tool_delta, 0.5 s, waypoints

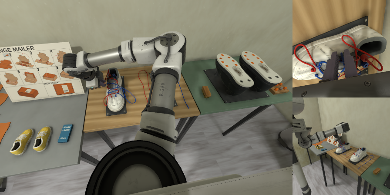R -238 500 468, 17 90 41, -15 -38 91, 13. Base. Head -9 54. Camera 618, 0 80 59, 100 0 0

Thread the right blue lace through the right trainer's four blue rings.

R500500513499497500487 B500500500
